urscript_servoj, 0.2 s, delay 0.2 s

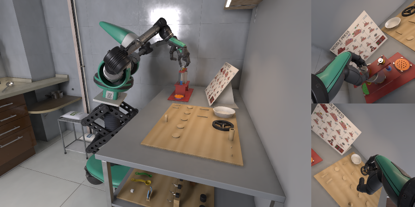R joints 151 66 -95 114 -86 90 -132, 471 -234 327, 6 0 -100, 100 1 6, 17, tips 17 24 106, 17 70 108, 6 43 74, -10 40 66, -21 39 59. L joints 145 56 -107 108 98 -69 32, 538 172 245, 0 1 -100, -94 34 0, 19, tips 17 -30 124, 24 -66 125, 6 -64 124, -10 -42 56, -22 -42 51. Torso joints 163. Base. Camera 387 -1264 447, -5 94 -35, 100 5 0
servoj([2.6341, 1.1539, -1.6529, 1.9983, -1.5041, 1.5766, -2.3083]) # right
rq_move(210) # right
set_thumb([0.017, 0.024, 0.106]) # right
set_index([0.017, 0.070, 0.108]) # right
set_middle([0.006, 0.043, 0.074]) # right
set_ring([-0.010, 0.040, 0.066]) # right
set_little([-0.021, 0.039, 0.059]) # right
servoj([2.5325, 0.9842, -1.8719, 1.8791, 1.7025, -1.2053, 0.5604]) # left
rq_move(203) # left
set_thumb([0.017, -0.030, 0.124]) # left
set_index([0.024, -0.066, 0.125]) # left
set_middle([0.006, -0.064, 0.124]) # left
set_ring([-0.010, -0.042, 0.056]) # left
set_little([-0.022, -0.042, 0.051]) # left
set_torso([0.163])
set_base([0.000, 0.000, 0.0000])

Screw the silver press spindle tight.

servoj([2.6380, 1.1559, -1.6502, 1.9997, -1.5019, 1.5804, -2.3085]) # right
rq_move(209) # right
set_index([0.017, 0.069, 0.108]) # right
servoj([2.2920, 0.9320, -1.6798, 1.5505, 2.2228, -1.3323, -0.6257]) # left
rq_move(250) # left
set_thumb([0.016, -0.058, 0.113]) # left
set_index([0.022, -0.048, 0.119]) # left
set_middle([0.006, -0.052, 0.119]) # left
set_ring([-0.010, -0.043, 0.056]) # left
set_base([0.000, 0.000, -0.0002])
